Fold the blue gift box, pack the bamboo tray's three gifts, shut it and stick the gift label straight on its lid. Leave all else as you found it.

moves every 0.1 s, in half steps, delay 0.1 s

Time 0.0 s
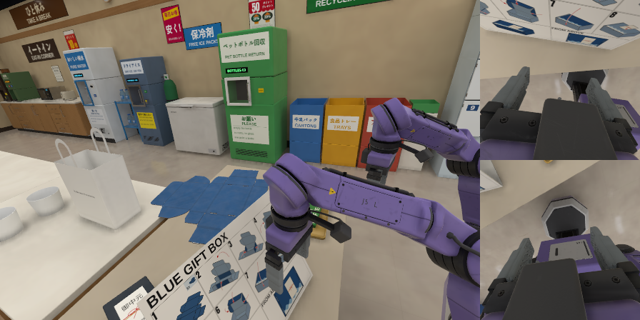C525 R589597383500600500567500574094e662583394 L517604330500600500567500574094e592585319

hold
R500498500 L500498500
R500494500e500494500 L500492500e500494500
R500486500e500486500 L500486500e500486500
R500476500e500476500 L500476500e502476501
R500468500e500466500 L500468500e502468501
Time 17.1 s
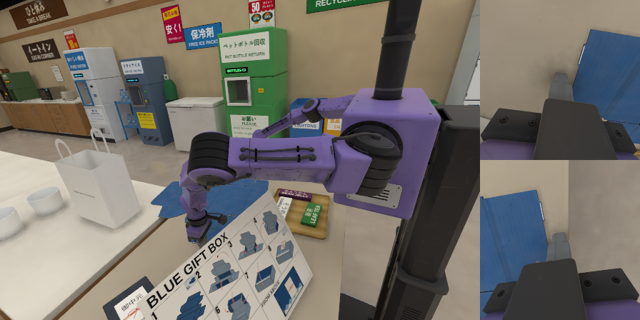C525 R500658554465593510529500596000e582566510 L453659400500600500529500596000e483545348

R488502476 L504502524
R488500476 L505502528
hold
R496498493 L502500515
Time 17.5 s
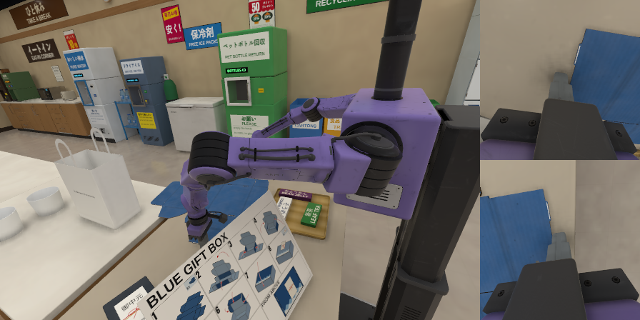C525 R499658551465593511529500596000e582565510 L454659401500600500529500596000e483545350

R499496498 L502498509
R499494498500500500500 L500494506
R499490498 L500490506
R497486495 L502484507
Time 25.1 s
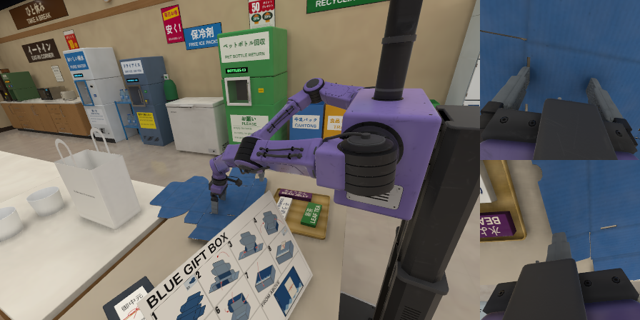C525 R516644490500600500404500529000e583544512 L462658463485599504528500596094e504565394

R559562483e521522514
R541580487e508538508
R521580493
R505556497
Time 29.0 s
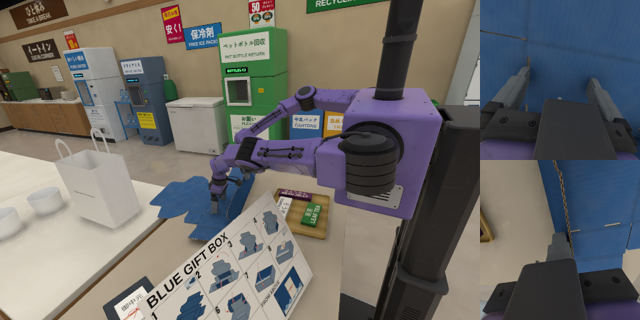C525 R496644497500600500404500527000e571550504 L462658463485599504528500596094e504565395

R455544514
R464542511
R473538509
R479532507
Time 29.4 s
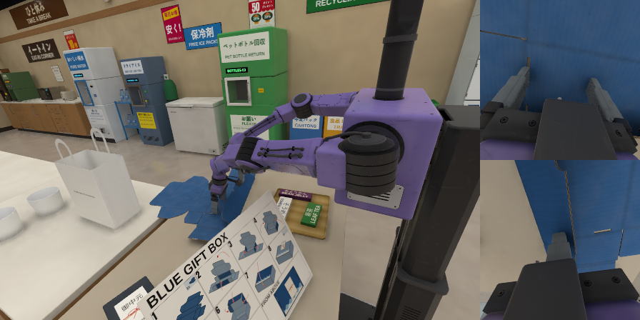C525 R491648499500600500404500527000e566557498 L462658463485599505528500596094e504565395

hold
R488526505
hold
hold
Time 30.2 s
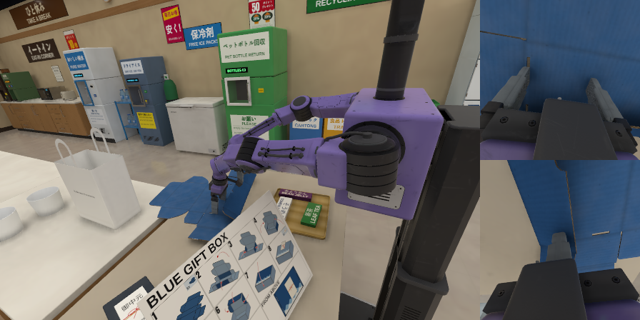C525 R489650499500600500404500527000e564560496 L462658463485599505529500596094e504566395

hold
hold
hold
hold
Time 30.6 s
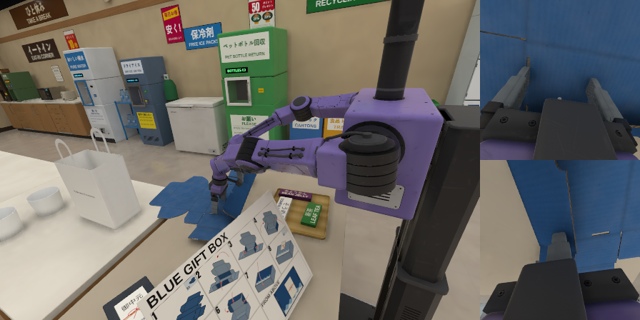C525 R489650499500600500404499527000e564560496 L462658463485599505529500596094e504565395

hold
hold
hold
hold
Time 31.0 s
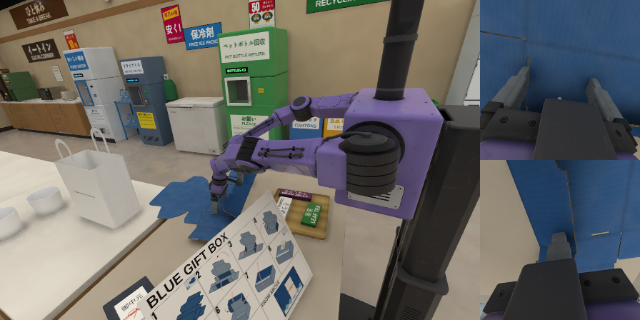C525 R489650499499600500404499527000e564560496 L462658463485599505529500596094e504565395

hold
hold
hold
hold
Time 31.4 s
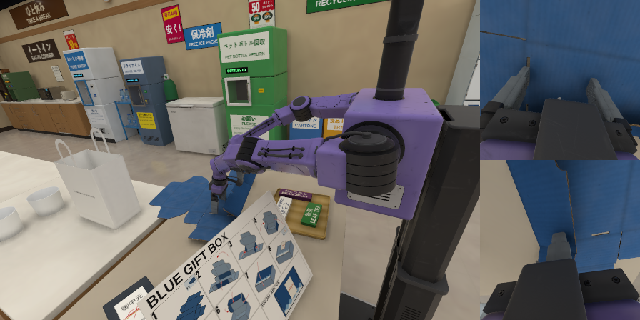C525 R489650499499600500404499527000e564560496 L462658463485599505529500596094e504565395

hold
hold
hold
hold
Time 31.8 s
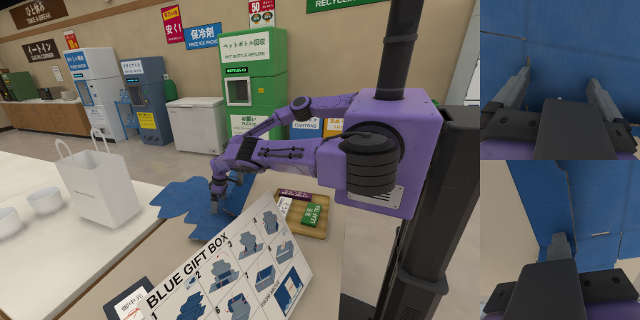C525 R489650499499600500404499527000e564560496 L462658463485599505529500596094e504565395

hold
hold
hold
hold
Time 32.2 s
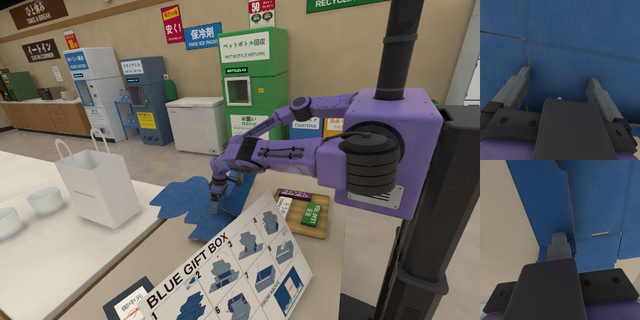C525 R489650499499600500404499527000e564560496 L462658463485599505529500596094e504565395

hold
R498510501
R508494500e512492518
R522476496
R543458489
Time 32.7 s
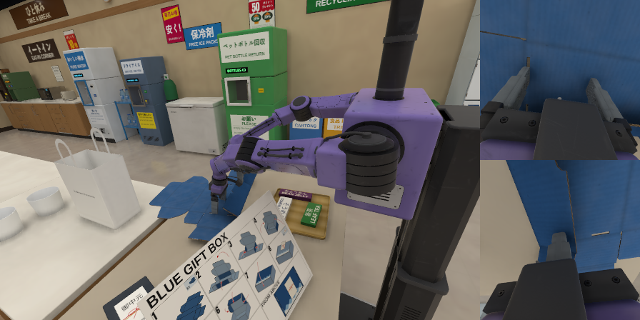C525 R489650499499600500404499528000e564559497 L462658463485599505529500596094e504565395

R560444486
R575438485
R577438490499504498500 L501520498
R559452504499526498500e556450538 L500500500
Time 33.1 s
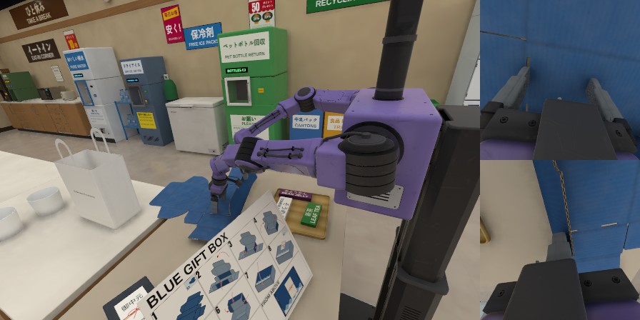C525 R498642497499600501404499528000e572550505 L462658463485599504529500596094e504565394

R536466518499552498500 L500474500
R519476530499578498500 L500442500500500500500
R511478534498594499500 L496410499501498502500
R508480531500602500500e505470497 L501392498501496502500
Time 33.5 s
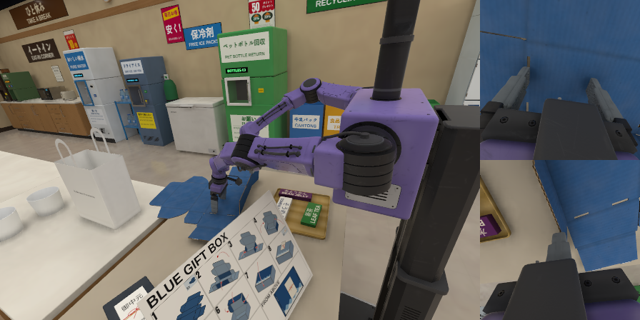C525 R505635499500600500412500548000e579542509 L462655463486599504529500596094e502561393

R507484529500606500500e503476497 L502390492501492502500
R505488526501608498500e498478493 L512406480502474501500
R502492523500608500500e496478491 L520428466503454497500e486414467
R502496517500608500500e493476490 L528454452504436495500e492424469
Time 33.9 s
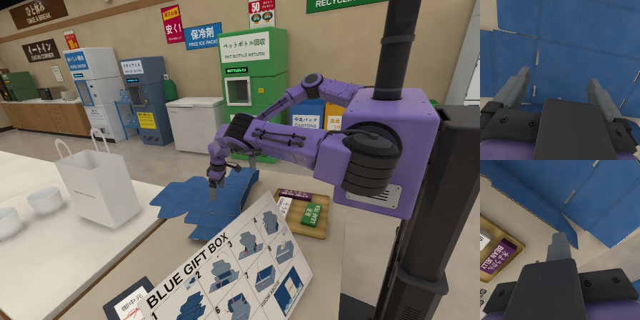C525 R506632504500600500452500588000e580538509 L462638462484599505524499597094e499546390

R501498513500608500500e491476487 L534474445504426493500e497434472
R503498511500610500500e490478485 L537490440504422493500e500442479
R503500513500610500500e490478485 L537498440505422491500
R504502514500610500500e490478485 L537502440505422491500
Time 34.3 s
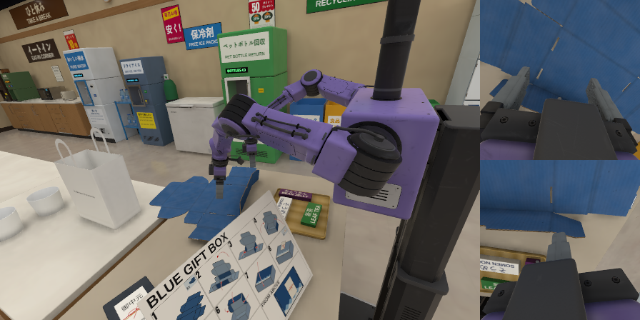C525 R506632506500600500510500599000e579534507 L467632454486599502487496599094e498534385

R504502516500608500500e490480485 L537502440505422491500
R506502516500608500500e490480485 L537502440504422493500
R508502517500608500500e490480485 L537502440504420493500
R510502517500608500500e490478483 L537502440504420493500
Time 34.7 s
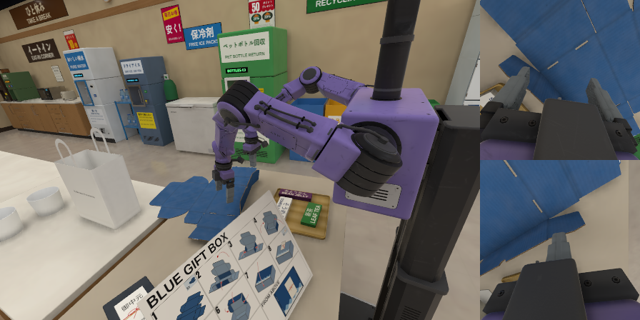C525 R507632509500600500565500576000e577531505 L473632445490599499447495585094e499526382

R509502519500608500500e490480483 L537502442505422491500
R511502522500608500500e490482483 L537502442505422491500
R511502522500608500500e490484483 L536500444503424490500e531454500
R511502522500604500500e490484483 L535500448502430492500e544454514
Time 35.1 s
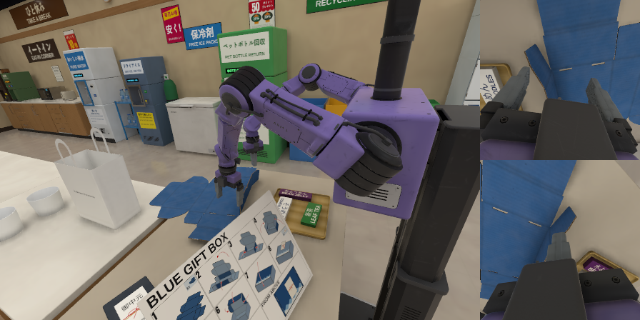C525 R508632512500600500597500526000e575528502 L479633435495600499416496554094e501518380

R511502520500598500500e488486482 L531500455502438494500e548458522
R510504517500584500500e490490485 L525500463504448495500e542466520
R506502514500566500500e493492490 L516500471503460497500e535476516
R504500509500542500500 L509500482501474498500
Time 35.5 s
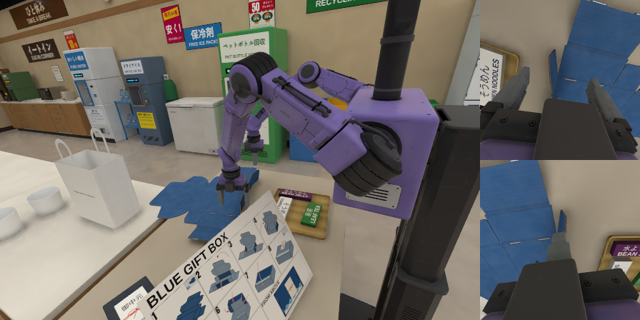C525 R510633515500600500596500472000e574525499 L484633428499600500402499520094e508511382

R501500504
hold
L501500498
hold
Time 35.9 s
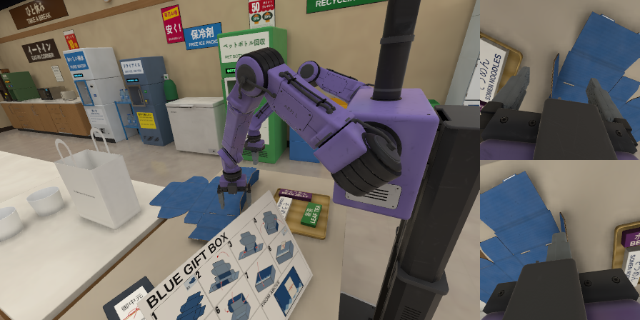C525 R511633516500600500589500455000e573525498 L485633426500600500400500509094e511510384

hold
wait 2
R503498497
R505498497
hold
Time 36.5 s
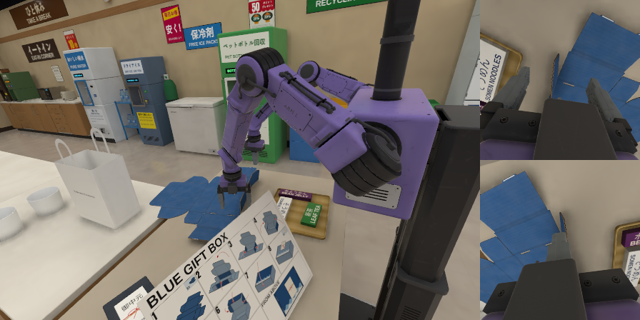C525 R511633516500600500589500455000e573525498 L485633425500600500400500509094e511510384

hold
hold
hold
R500526500500500500540 L502526501500500500460
R500552500500500500540 L502552501500500500460
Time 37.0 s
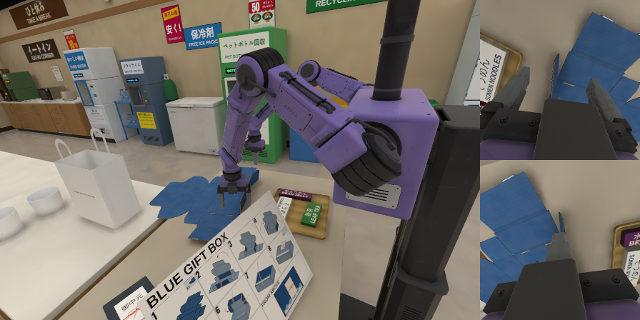C525 R511633516500600500589500455000e574524498 L485633425500600500400500509094e511510384

R500572500500498500540 L502572501500500500460
R498574501500498500516 L501574502
R498556501 L502554501
R500530500502500501500 L502530501502498501500
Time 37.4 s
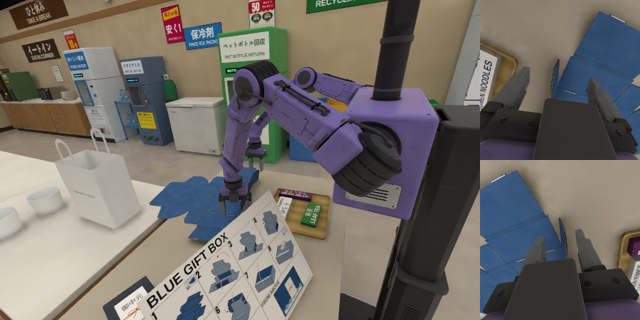C525 R511643516500600499589500455050e571530499 L485643426500600500400500509089e509516388

L502510499502498501476
hold
L501500498500500500500
hold
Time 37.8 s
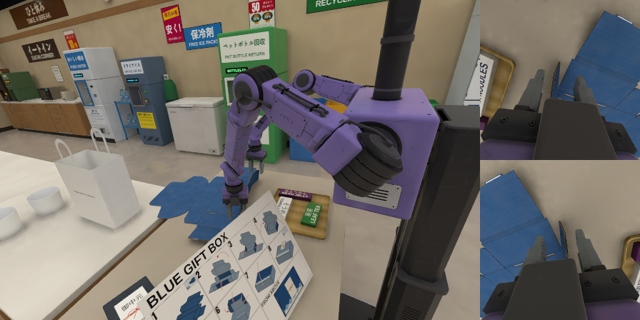C525 R511646516500600500589500455050e569533498 L486646425500600500400500508050e508519389

hold
hold
R500500500
hold
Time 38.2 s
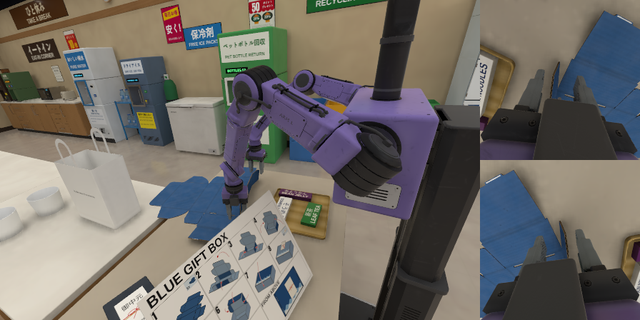C525 R511646516500600500589500455050e569533498 L486646426500600500400500508050e508519389

hold
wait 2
R500500500500500500460 L500500500500500500460
R500500500500500500460 L500500500500500500460
R500500500500500500468 L500500500500500500471
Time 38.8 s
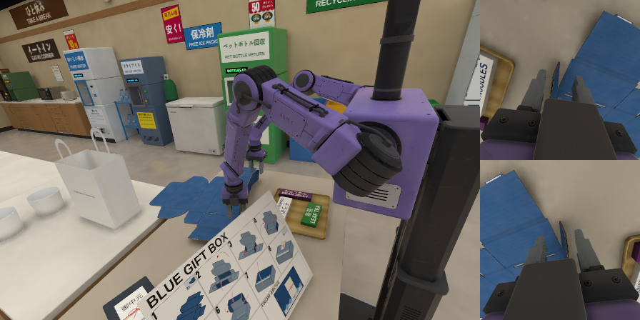C525 R511646516500600500589500455032e569533498 L486646426500600500400500508029e508519389

hold
hold
hold
hold
hold
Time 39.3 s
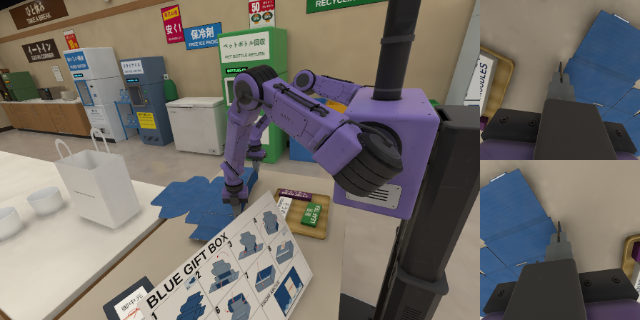C525 R511645516500600501589500455002e569533498 L486645425499600500400499508002e509518389

R501502496498496499500 L499502498501506498500
R500502492498488499500 L491502493501518498500
R497502487498474499500 L482502491501538498500
R492502483498454499500e506510510 L470502490501560498500
R484502477498436499500e505516512 L460502493501580498500
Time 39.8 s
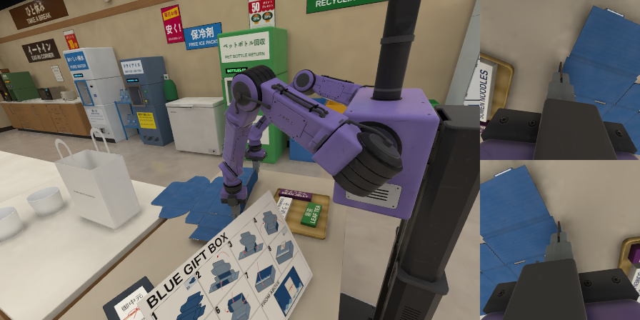C525 R511645515500600500593500462002e569532498 L484645425500600500402500520002e507519388

R476502473498420499500e503520511 L452502499501598498500e447528452
R472502465498408501500e500520508 L452502509502610501500e446536450
R471502457498402501500e497520503 L453502518502618501500
R471502446498400501500e496518501 L460502524502622501500
